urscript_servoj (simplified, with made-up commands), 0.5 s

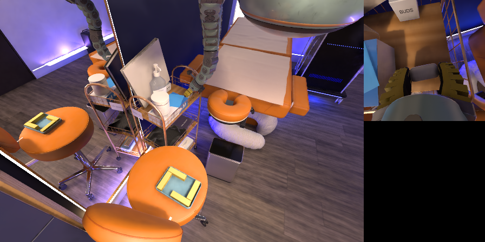R joints -110 -17 -5 15 -60 -14 -11, 387 -193 742, 53 -9 -84, -15 -99 1, 52. Torso joints 765. Camera 56 641 1389, 29 -63 -72, -91 -42 0
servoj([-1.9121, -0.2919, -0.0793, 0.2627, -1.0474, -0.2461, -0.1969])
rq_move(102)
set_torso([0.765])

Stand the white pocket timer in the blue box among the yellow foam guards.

servoj([-2.0591, -0.3741, -0.2189, 0.3983, -0.9962, -0.3075, -0.4929])
rq_move(130)
